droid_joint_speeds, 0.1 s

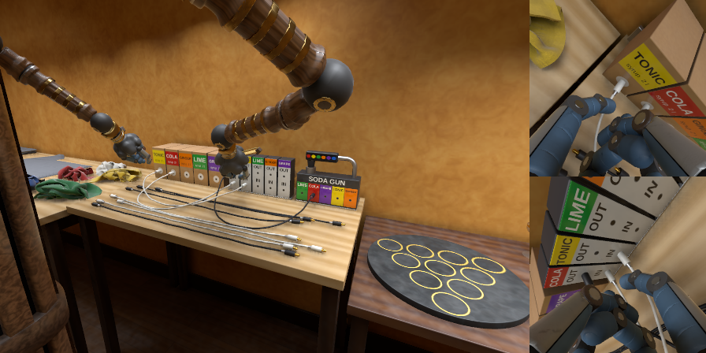R joints 44 62 -120 104 4 -52 -73, 723 -53 112, 70 24 -67, -72 24 -66, 0, tips 0 22 145, 18 0 179, 0 -25 102, -17 0 179. L joints 69 84 -134 101 5 -31 -84, 718 471 119, 69 0 -72, 72 0 69, 0, tips 0 -22 147, 17 0 178, 0 24 102, -18 0 179. Torso joints 525. Base. Camera -224 -607 429, 87 39 -29, 41 -91 1

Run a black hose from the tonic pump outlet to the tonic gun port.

[0.03, 0.12, 0.06, 0.41, 0.35, -0.69, 0.03, 1.00, 0.000, 0.000, 0.014, 0.000, 0.000, 0.000, 0.000, 0.000, 0.000, 0.000, 0.000, 0.000, -0.03, 0.14, 0.05, 0.43, 0.47, -0.69, 0.25, 1.00, 0.000, 0.000, 0.000, 0.000, 0.000, 0.000, 0.000, 0.000, 0.000, 0.000, 0.000, 0.000, -0.001, 0.000, 0.000, 0.00]
